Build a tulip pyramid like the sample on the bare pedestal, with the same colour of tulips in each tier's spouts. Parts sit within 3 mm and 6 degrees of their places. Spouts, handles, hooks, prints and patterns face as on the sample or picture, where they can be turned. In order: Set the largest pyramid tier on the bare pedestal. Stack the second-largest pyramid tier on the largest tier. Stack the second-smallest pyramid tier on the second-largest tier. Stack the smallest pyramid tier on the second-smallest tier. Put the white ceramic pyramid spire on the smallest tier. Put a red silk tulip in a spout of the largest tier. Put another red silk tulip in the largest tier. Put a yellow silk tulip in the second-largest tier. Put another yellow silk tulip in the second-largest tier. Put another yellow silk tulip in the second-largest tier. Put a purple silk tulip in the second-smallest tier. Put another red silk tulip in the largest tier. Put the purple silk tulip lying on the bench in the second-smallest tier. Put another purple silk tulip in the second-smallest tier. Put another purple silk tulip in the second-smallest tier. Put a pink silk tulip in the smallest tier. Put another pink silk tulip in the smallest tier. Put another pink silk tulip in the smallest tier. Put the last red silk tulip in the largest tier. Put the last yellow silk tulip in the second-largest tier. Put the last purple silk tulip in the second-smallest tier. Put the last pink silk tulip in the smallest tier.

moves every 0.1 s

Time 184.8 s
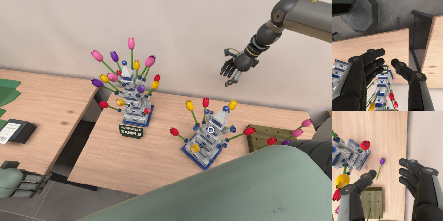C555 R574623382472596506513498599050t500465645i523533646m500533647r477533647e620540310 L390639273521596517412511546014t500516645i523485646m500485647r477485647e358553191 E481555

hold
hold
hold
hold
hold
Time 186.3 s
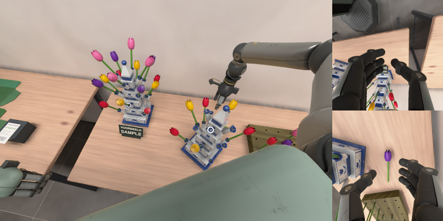C555 R575666377491599489544514589050t500466645i523533646m500533647r477533647e604555325 L390639273521596517412511546014t500516645i523485646m500485647r477485647e358553191 E481555

R499549493497505497500
R499545493499503498500
R499535494500501499500
R499523495
R500510497
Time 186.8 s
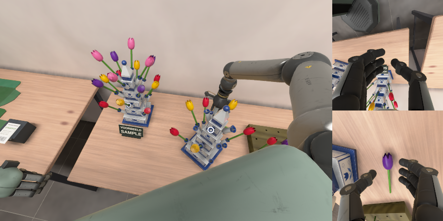C555 R574688373494599486549516586050t500465645i523533646m500533647r477533647e596567328 L390639273521596517412511546014t500516645i523485646m500485647r477485647e358553191 E481555

R500502499
hold
R500499499
R500500499
R500506498
R499513497500501501500
R499519496
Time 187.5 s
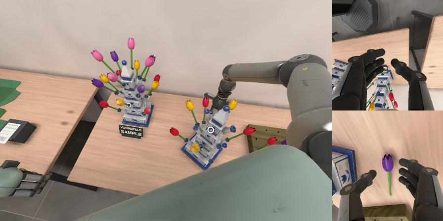C555 R574691373493599486549516586050t500465645i523533646m500533647r477533647e595570329 L390639273521596517412511546014t500516645i523485646m500485647r477485647e358553191 E481555

R499522496
R499520496
R500515497501500500500
R500508497
R500502499
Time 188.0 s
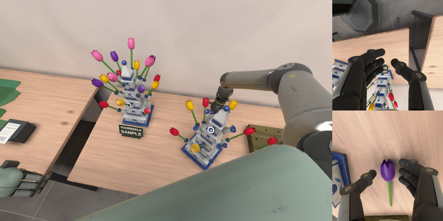C555 R573701372493599486549515586050t500465645i523533646m500533647r477533647e592576328 L390639273521596517412511546014t500516645i523485646m500485647r477485647e358553191 E481555

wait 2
Rt500502500i500498500m500498500r500498500
Rt500505500i500495500m500494500r500495500
Rt500509500i500492500m500491500r500491500
Rt500511500i500490500m500489500r500489500
Rt500512500i500489500m500489500r500489500
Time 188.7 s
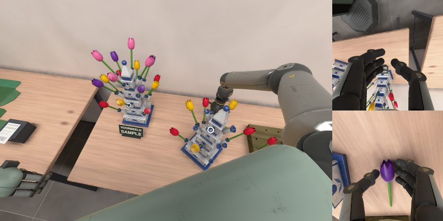C555 R573701372493599487549515586032t500474645i523524647m500523647r477523647e591576328 L390639273521596517412511546014t500516645i523485646m500485647r477485647e358553191 E481555

Rt500511500i500489500m500494500r500495500
Rt500499500i500495500m500499499r500495500
Rt500502499i500500499m500496499r500499500
Rt500506498i500499499m500494498r500498499
Rt500511497i500498499m500493498r500497499
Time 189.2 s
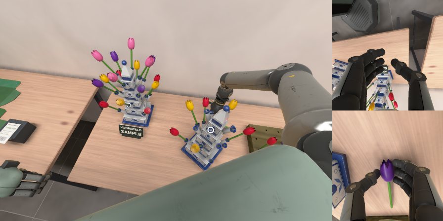C555 R573701372493599487549515586029t500476645i523519646m500522647r477518647e591576328 L390639273521596517412511546014t500516645i523485646m500485647r477485647e358553191 E481555

R500498499t500512496i500496499m500493498
R501491500t500510497r500496499
R502481502m500492498
R502469504i500496499
R502458504
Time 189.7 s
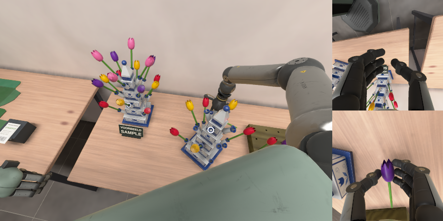C555 R574691373493599487549515586026t500479645i523519646m500522647r477517646e595572328 L390639273521596517412511546014t500516645i523485646m500485647r477485647e358553191 E481555

R503452505
R504449506e512471498
R503447507
R502447506
R499447505499498502500
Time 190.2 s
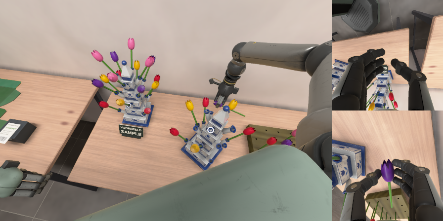C555 R575663377492599487549515586026t500479645i523518646m500522647r477517646e604557325 L390639273521596517412511546014t500516645i523485646m500485647r477485647e358553191 E481555

R494448504498497503500
R487450502498496505500
R480452500498495507500e498479502
R474456498497493508500e492476505 Le499500502
R468459498496492510500e486475508
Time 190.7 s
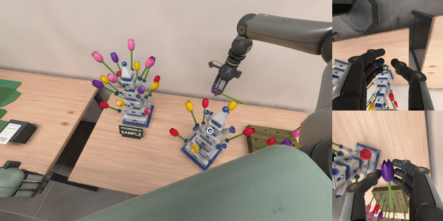C555 R565638378482597482538524590026t500479645i523518646m500522647r477517646e604545325 L390639273521596517412511546014t500516645i523485646m500485647r477485647e358552192 E481555

R465463495496491511500e486480507
R462463495496490513500e484481508
R461467494496490513500e481482509
R461466495496491513500e480483509
R461466493496491513500e480484508
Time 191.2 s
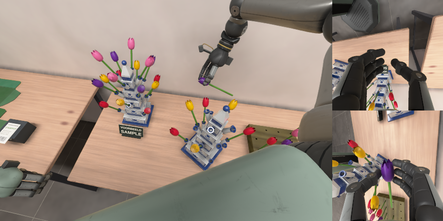C555 R543618375464589470514537592025t500479645i523518646m500522647r477517646e597534328 L390639273521596517412511546014t500516645i523485646m500485647r477485647e358553191 E481555

R462467491496490513500e480487508
R463468488496489513500e482490507
R463469486495489514500e485489505
R465471482495490514500e488490503
R468473478495490514500e493494502
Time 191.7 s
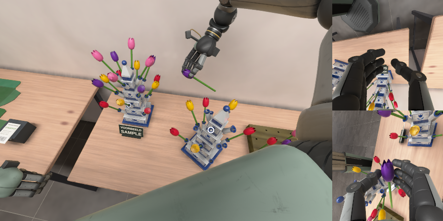C555 R523601368451575455486544589025t500479645i523518646m500522647r477517646e590528330 L390639273521596517412511546014t500516645i523485646m500485647r477485647e358553191 E481555

R471476472496489514500
R474480467496489515500
R479486461495489514500
R484490455495490514500
R488494451496490514500
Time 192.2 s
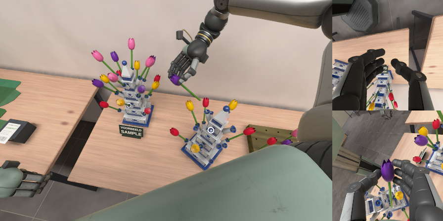C555 R511593350445559441459543580025t500479645i523518646m500522647r477517646e596532329 L390639273521596517412512546014t500516645i523485646m500485647r477485647e359553191 E481555

R492498450496491513500
R495501452496492512500
R497504456497492511500
R501508468497494508500
R503510481498497505500
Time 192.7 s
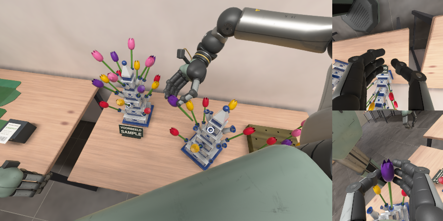C555 R507594326445544429439537570025t500479645i523518646m500522647r477517646e606543324 L390639273521596517412511546014t500516645i523485646m500485647r477485647e358553191 E481555

R503506492
R502502496
hold
hold
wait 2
R501500500
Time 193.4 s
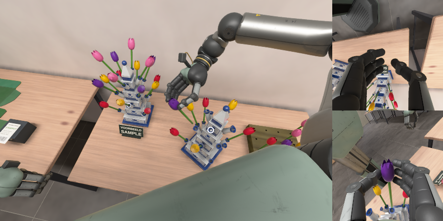C555 R508596324444542428438537569025t500479645i523518646m500522647r477517646e607545323 L390639273521596517412511546014t500516645i523485646m500485647r477485647e358553191 E481555

hold
hold
hold
R505506498499500500500
R508512498
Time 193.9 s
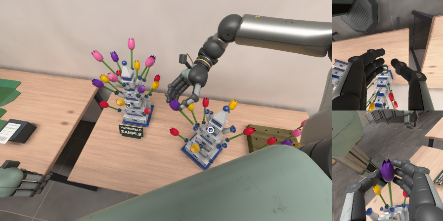C555 R509597324445542428438537569025t500479645i523518646m500522647r477517646e607545323 L390639273521596517412511546014t500516645i523485646m500485647r477485647e358553191 E481555

R509514498499501501500
R508513498
R507511498
R506508499
R505507499
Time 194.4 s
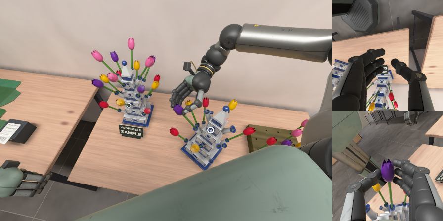C555 R512604324444541428438537569025t500479645i523518646m500522647r477517646e608547322 L390639273521596517412511546014t500516645i523485646m500485647r477485647e358553191 E481555

R504506499t500507498i500496499r500496498
R503504499
R502501499
hold
hold
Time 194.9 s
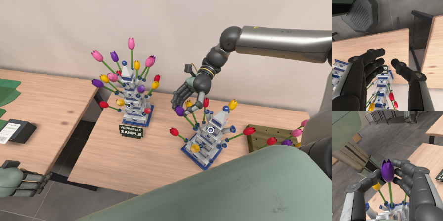C555 R513606324444541428438537569025t500479645i523518646m500522647r477517646e608548322 L390639273521596517412511546014t500516645i523485646m500485647r477485647e358553191 E481555

hold
hold
hold
hold
R504505499
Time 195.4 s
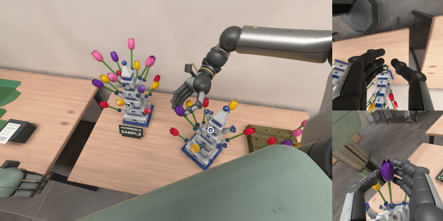C555 R513606324444541428438537569025t500479645i523518646m500522647r477516646e609548322 L390639273521596517412511546014t500516645i523485646m500485647r477485647e358553191 E481555

R507510499
R508513499e499499501
R509513499
R507510499
R506508498
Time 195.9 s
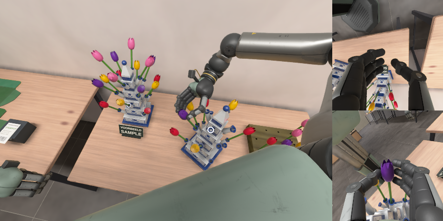C555 R517612324444541428438537569025t500479645i523518646m500522647r477516646e609548322 L390639273521596517412511546014t500516645i523485646m500485647r477485647e358553191 E481555

hold
R501501499
hold
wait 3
Rt500506499i500497499m500495499r500498500
Rt500502500i500499500m500498500r500499500
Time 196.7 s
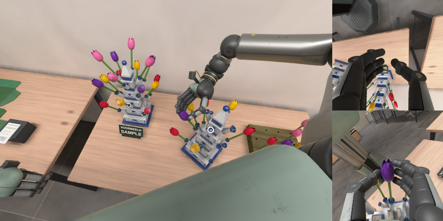C555 R518613324444541428438537569026t500478645i523518646m500522647r477517646e609548322 L390639273521596517412511546014t500516645i523485646m500485647r477485647e358553191 E481555

Rt500499500i500501500m500501500r500501500
hold
Ri500501500m500501500r500501500
Rt500499500i500501500m500501500r500501500
Rt500497500i500503500m500503500r500503500
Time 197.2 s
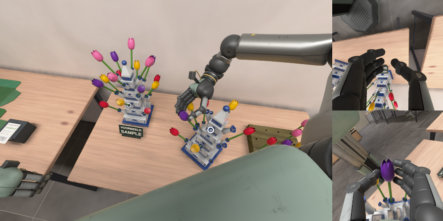C555 R518613324444541428438537569030t500476645i523520646m500524648r477518646e609548322 L390639273521596517412511546014t500516645i523485646m500485647r477485647e358553191 E481555

Rt500493499i500507500m500506499r500509500
Rt500490499i500510500m500508499r500512500
Rt500489499i500512500m500509499r500513500
Rt500491500i500510500m500508500r500510501
Rm500505500
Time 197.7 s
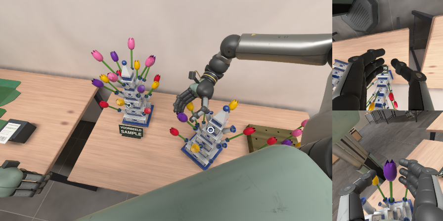C555 R518613324444541428438537569053t500464645i523534647m500535647r477534647e609548322 L390639273521596517412511546014t500516645i523485646m500485647r477485647e358553191 E481555

Rm500502500r500503500
hold
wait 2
R505494505499500500500
R510488511500500500500
R518485519502499499500
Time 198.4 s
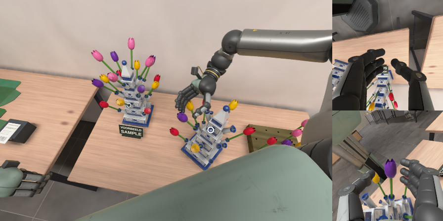C555 R521610327444541428438537569056t500463645i523535646m500536647r477535646e608547322 L390639273521596517412511546014t500516645i523485646m500485647r477485647e358553191 E481555

R525487526505498499500
R530494531510497498500
R535503533514495497500e478468510
R537508533516493497500
R536511531517493496500
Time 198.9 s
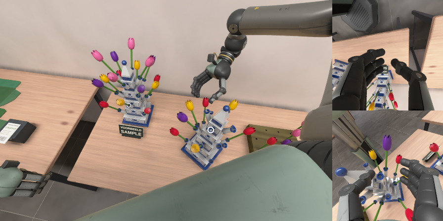C555 R537609343450556434435526571056t500463645i523535646m500536647r477535646e600533326 L390639273521596517412511546014t500516645i523485646m500485647r477485647e358553191 E481555

R535513529518494496500
R535514529518494496500
R536514528517493496500
R536515527517493496500
R536515524517493496500
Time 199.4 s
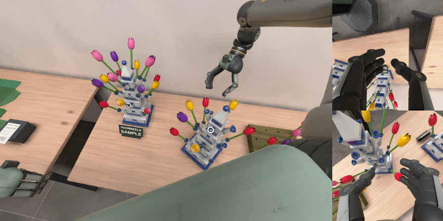C555 R558618361463580452427507568056t500463645i523535646m500536647r477535646e598528326 L390639273521596517412511546014t500516645i523485646m500485647r477485647e358553191 E481555

R537516520517493496500
R538517516517493495500
R540519512517492495500e522512488
R539520505516491495500e529520483
R542522498515491494500e532521478
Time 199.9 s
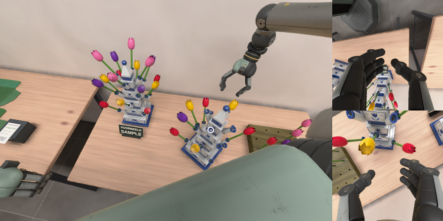C555 R580629368476594474417495556056t500463645i523535646m500536647r477535646e609532319 L390639273521596517412511546014t500516645i523485646m500485647r477485647e358553191 E481555

R542522490514491493500e536524471
R542522483513491493500e536525466
R545520479513491493500e536526459
R545515479513491493500e535528455
R547511480514491493500
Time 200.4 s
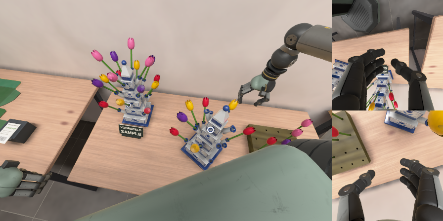C555 R604640359491600495408494539056t500462645i523535646m500536647r477535646e628547298 L390639273521596517412511546014t500516645i523485646m500485647r477485647e358553191 E481555

R548509481514491493500
R550507481515491493500e522523443
R550505482515492494500e517513441
R552502482515492494500
R550501484515491494500
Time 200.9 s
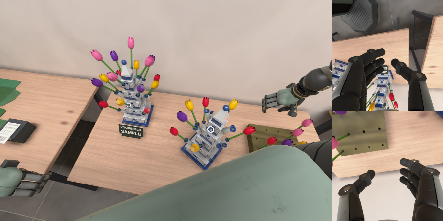C555 R631643350501598522403496522056t500462645i523535646m500536647r477536646e639557266 L389638274521596517412511546014t500516645i523485646m500485647r477485647e358553192 E481555

R546500485514492495500
R542501486513493496500e498512453
R533500489510494496500
R522500492507496497500
R511500496504498499500
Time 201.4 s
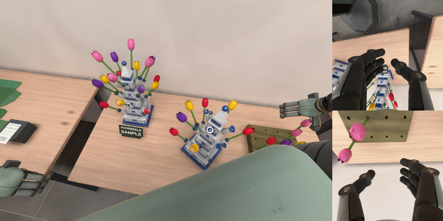C555 R650645345504592540401500511056t500462645i523535646m500536647r477536646e638563245 L389640274521596517412511546014t500516645i523485646m500485647r477485647e357553193 E481555

hold
hold
hold
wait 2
R499499499
R498499499
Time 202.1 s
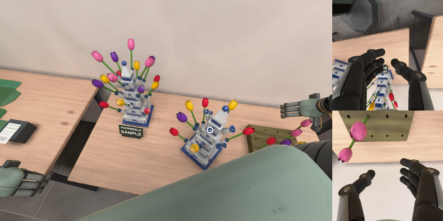C555 R650645345504591540401500511056t500462645i523535646m500536647r477536646e638563244 L389639274521596517412511546014t500516645i523485646m500485647r477485647e358553192 E481555

hold
hold
hold
B498501495
B493503482
B487506464
